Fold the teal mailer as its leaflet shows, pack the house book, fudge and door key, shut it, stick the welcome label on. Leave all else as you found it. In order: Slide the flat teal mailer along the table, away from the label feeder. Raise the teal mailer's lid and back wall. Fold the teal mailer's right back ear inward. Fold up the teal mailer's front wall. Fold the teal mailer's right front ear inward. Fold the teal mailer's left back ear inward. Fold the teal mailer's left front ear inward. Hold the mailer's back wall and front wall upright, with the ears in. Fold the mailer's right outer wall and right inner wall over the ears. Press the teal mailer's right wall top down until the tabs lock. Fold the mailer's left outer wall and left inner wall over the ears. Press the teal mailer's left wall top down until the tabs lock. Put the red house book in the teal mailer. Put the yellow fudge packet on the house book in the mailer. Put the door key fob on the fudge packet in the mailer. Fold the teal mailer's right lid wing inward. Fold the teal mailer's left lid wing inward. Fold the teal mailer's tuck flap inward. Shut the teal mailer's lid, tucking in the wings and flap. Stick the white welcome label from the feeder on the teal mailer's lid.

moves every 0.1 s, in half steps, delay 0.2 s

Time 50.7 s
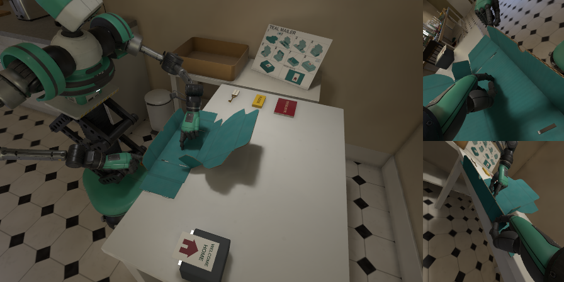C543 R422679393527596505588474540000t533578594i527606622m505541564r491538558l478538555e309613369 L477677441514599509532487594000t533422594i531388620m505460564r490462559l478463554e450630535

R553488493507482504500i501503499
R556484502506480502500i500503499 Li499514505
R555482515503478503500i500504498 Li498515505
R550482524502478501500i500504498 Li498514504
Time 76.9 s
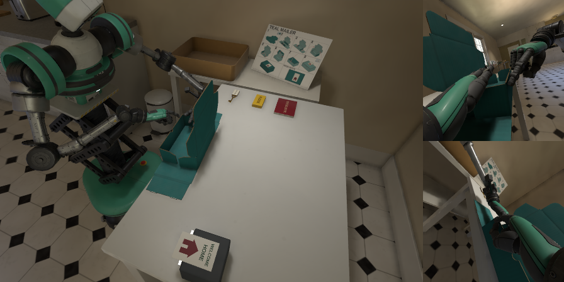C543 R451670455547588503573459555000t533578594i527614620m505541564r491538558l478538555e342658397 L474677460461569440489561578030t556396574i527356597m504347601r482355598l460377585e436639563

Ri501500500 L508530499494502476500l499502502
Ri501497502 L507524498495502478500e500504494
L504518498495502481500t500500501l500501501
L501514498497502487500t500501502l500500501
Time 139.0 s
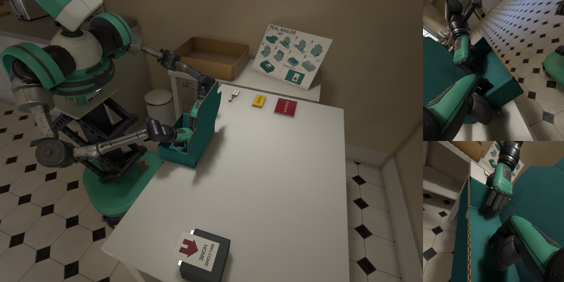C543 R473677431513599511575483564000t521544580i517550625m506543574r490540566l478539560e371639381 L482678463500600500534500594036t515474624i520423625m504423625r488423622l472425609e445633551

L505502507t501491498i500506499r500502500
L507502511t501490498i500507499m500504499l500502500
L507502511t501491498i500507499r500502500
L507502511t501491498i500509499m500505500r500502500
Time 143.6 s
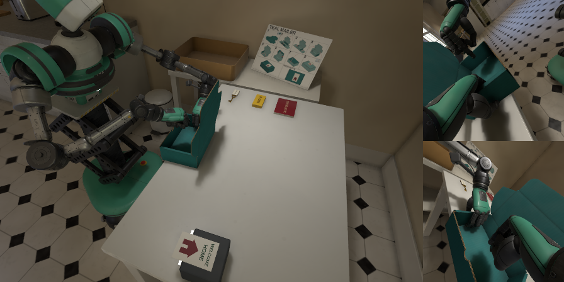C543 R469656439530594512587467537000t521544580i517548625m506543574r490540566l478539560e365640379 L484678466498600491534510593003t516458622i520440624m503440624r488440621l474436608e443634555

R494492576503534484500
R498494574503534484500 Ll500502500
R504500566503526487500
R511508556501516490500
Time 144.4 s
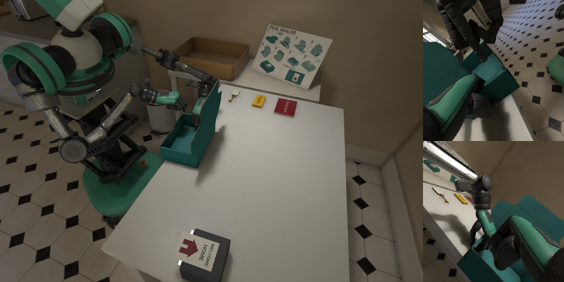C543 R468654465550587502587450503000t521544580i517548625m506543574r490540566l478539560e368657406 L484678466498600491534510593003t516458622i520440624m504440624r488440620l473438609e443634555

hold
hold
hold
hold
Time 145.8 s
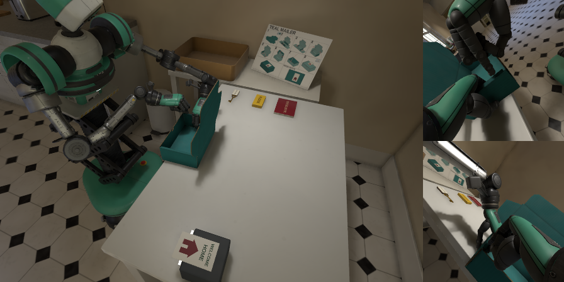C543 R470659468550587502586450505000t521544580i517548625m506543574r490540566l478539560e369658407 L484678466497600491534510593003t516458622i520440624m504440624r488440620l473439609e443634555

R501522498
R501528498
R504534498
Ri500497499
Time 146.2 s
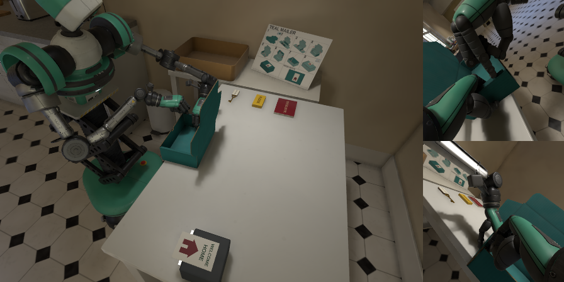C543 R470660468551586504586449505000t521544580i517550625m506543574r490540566l478539560e367658407 L484678466498600491534509593003t515458622i520440624m504440624r488440620l472439609e443634554

hold
Ri501496499
R507532498i501495498
hold
L500516503
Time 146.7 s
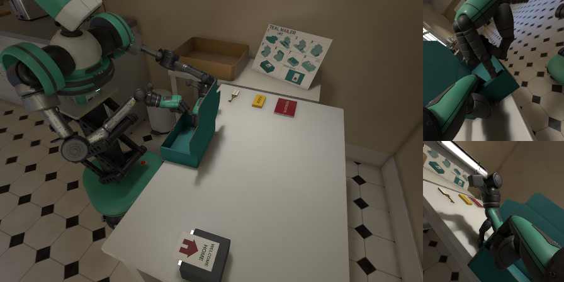C543 R470660469552585504585448505000t521544580i517551625m506543574r490540566l478539560e367658407 L484678466498600491534509594003t515458622i520440624m504440624r488440620l472439609e443634554

Ri501495499
R504530498 Lt503471484r500505498l501502500
R504526498 L500514503
R505520497i501494498
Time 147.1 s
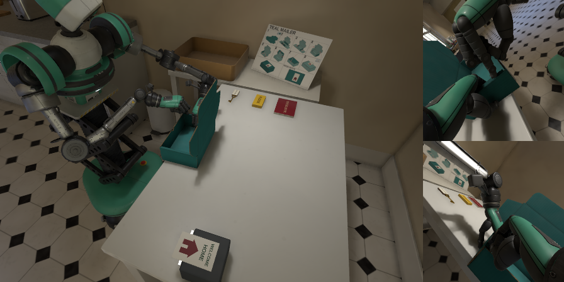C543 R470660469552585504585448505000t521544580i517549625m506543574r490540566l478539560e367658407 L484678466498600491534509594003t515457622i520440624m504440625r488440620l472439609e443634555

R505516497i501494498 L500512503
R508512496i501493498 L504510501
R515512494 L510510498502500501500
R525512489499502502500 L524510494502502501500
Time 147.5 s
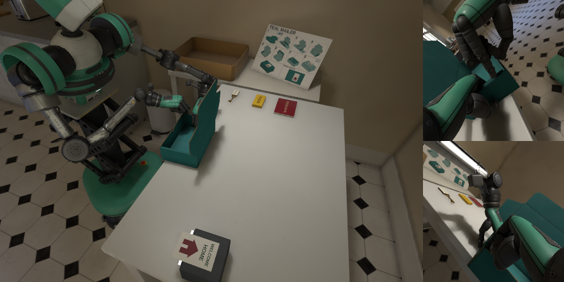C543 R470660468551586504586449505000t521544580i517549625m506543574r490540566l478539560e367658407 L484678466498600491534509593003t515457622i520440625m504440625r487440620l473439609e443634555

R540514484499504502500 L540510487
R554514480500506503500e530488504 L554510480500504500500
R563514477500506503500 L562510476500504500500
R566514477500506503500 L566510474503506500500
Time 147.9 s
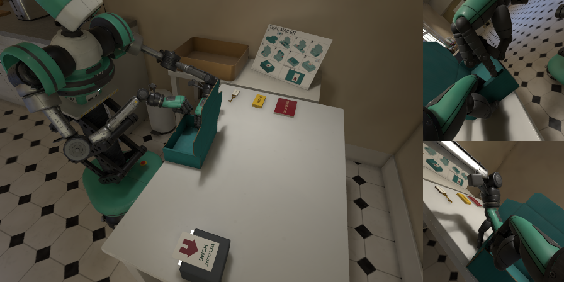C543 R475660467551586503586449505000t521544580i518546624m506543574r490540566l478539560e370658408 L487678465497600491535509593003t516457622i520439625m504440625r487440620l473440609e445634550

R563514477499506502500 L563510475503506500500
R554514480 L555508478
R541514485500504503500i500498499 L538508485500502500500
R526514491i500499500 L523508491
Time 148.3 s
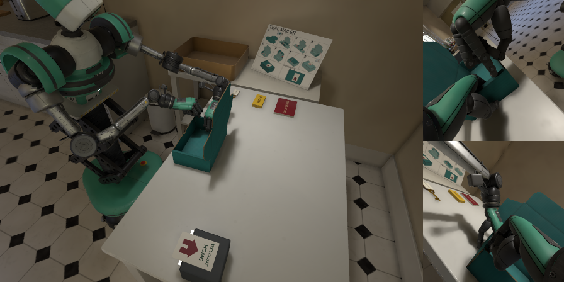C543 R487660463551586501586449501000t521544580i518546624m506543574r490540566l478539560e377654410 L500679460496600492539509592003t516458622i520439625m504440625r487440620l473440609e450629535

L512508495
R505514497 L507510498501500498500
R504514498i500501500 Ll499501500
hold
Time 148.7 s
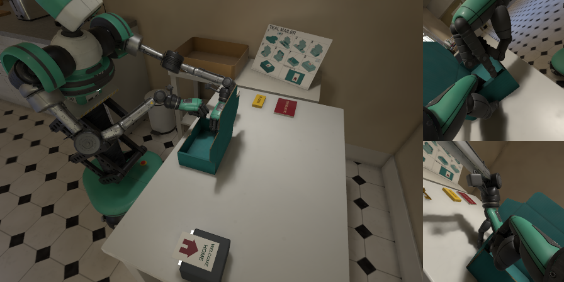C543 R492660461550586500586450500000t521544580i518546624m506543574r490540566l478539560e380653411 L505679458496600491540510591003t516458622i520439625m504440625r487440620l473440609e452625527

Ri500499500 L503508500t500482492i500512496m500505498r500503499
Lt500497499i500502500m500501500r500501500l501500500
L503506500t500501500i500499500m500499500r500499500l500499500
Ri499500500 Lt500501500i500499500m500498500r500498500l500498500
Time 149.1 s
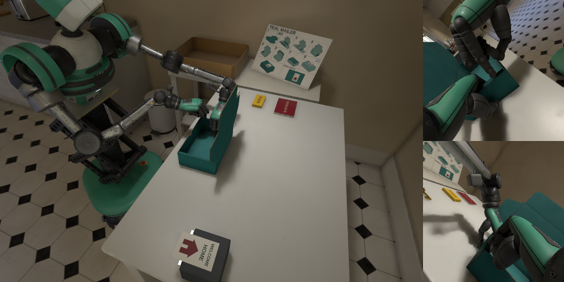C543 R492660461550586500586450500000t521544580i517547624m506543574r490540566l478539560e380653411 L505679458497600491541509591003t516458622i520439625m504440625r487440620l472440609e452625527

R504506498i500501500 Lt500501500i500498500m500498500r500498500l500497500
R504486498i499502501 L501506498t500502500i500498500m500498500r500497500l501497500
R501466493 L500504497t499512501i500492500m500493500r500492500l500491500
R492452478e505486475 Lt499520501i500483500m500489500r500488501l500487500
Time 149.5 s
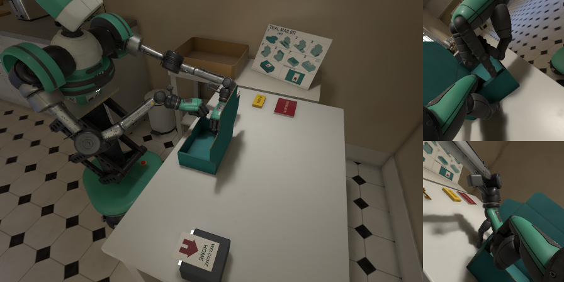C543 R492660461550587500587450500000t521544580i517546624m506543574r490540566l478539560e380653411 L505679458497600492540509591008t516460623i520437625m504438625r487438620l473438609e452625527

R480454455i500501500 L497496497t499517501i501481500m500486500r500489501
R470460427 L497480500t500514501i501491500m500493500r500495501l499493500
R463468414500500500500 L497468500i501502500m500499500
R463478417 L499462502t500502500i500507500
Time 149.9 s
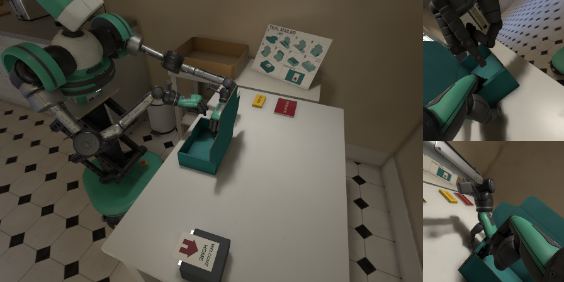C543 R491652456550587500587450500000t521544580i517548624m506543574r490540566l478539560e381651407 L506679458497600492540509591037t515476624i520422625m504427625r487427621l473426609e452625527

R466484425 L499466502t500499500r501500500
R470490427e457484443 L502468501
R473490438 L500462500e508484509
R486494464 L499440502
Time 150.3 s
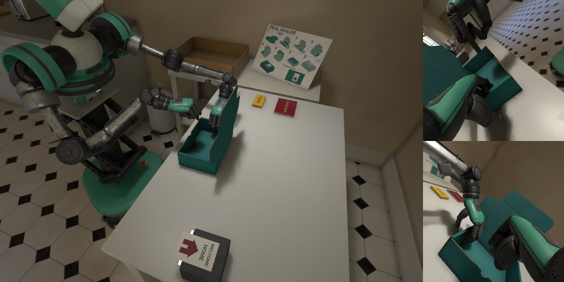C543 R484647440550587500587450500000t521544580i517548624m506543574r490540566l478539560e372649395 L505672458497600492540509591042t515482624i521425625m504425625r487426622l472423609e452623529

L499434502
L499456502
hold
R500500500
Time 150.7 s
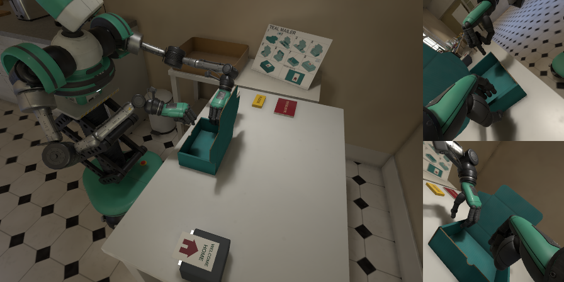C543 R480646431550587500587450500000t521544580i517548624m506543574r490540566l478539560e368647388 L505661458497600492540509591040t515481624i521426625m504426625r488426622l472423609e454620531

hold
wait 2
R497498500
L497498500
hold
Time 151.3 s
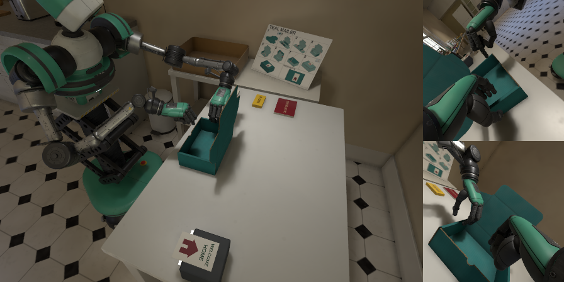C543 R480646431550587500587450500000t521544580i517548624m506543574r490540566l478539560e368647388 L505659458496600492540509591040t515481624i521426625m504426625r488426622l472423609e454619532

R499500502
hold
R498500499 L500500503
R490504478498488506500 L500494518503490500500
R476508454493476515500 L498488540503478500500
